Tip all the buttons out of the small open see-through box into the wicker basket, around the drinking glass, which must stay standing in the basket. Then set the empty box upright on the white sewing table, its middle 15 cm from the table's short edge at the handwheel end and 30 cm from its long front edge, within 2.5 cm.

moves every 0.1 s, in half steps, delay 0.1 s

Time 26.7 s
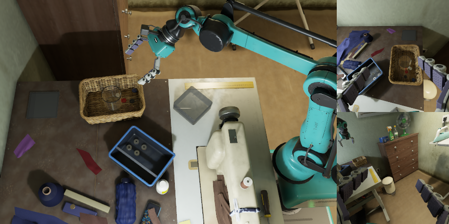C564 R697744446410520540544542579116e728667349 L479727401434570474463500593116e610673358

L379492520
L397492516
L435494509
L466494505
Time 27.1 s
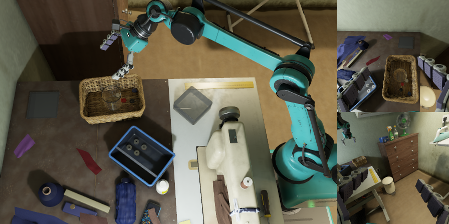C564 R697744446410520540544542579116e728667349 L458727404434570474463500593116e592684366

hold
hold
hold
hold
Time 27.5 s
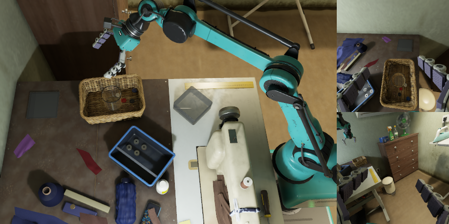C564 R697744446410520540544542579116e728667349 L454726405433570474463500593116e589687367

hold
hold
hold
hold
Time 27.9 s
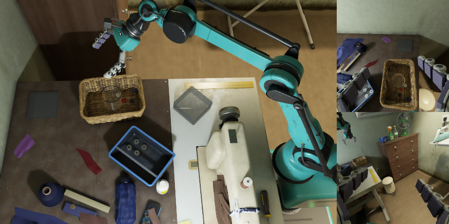C564 R697744446410520540544542579116e728667349 L454726405433570474464500593116e589687367

hold
hold
hold
hold
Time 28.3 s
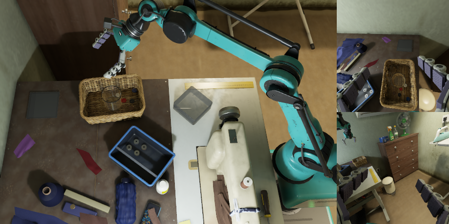C564 R697744446410520540544542579116e728667349 L454726405433570474464500593116e589687367

done
